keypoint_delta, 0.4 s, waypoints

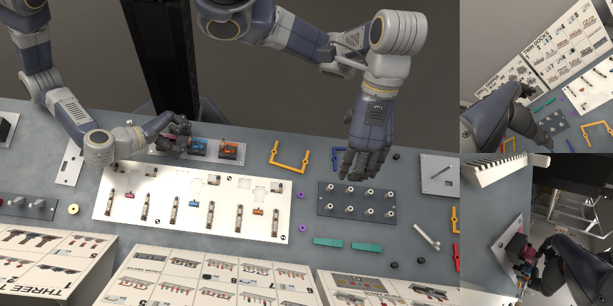R -77 960 402, 86 47 -19, 20 3 98, 12, tips 16 28 107, 18 65 108, 6 45 63, -11 42 56, -22 42 51. L 245 725 291, 0 100 0, 12 0 99, 96, tips 15 12 123, 21 -106 124, 4 -106 125, -13 -107 122, -28 -104 102. Base. Camera 1006, 2 93 36, 100 -2 0

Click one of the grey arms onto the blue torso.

R500496499502503512497502489t501507496i502490495m500500500r500500500l501499501 L500500500500501500500500500 B500500500
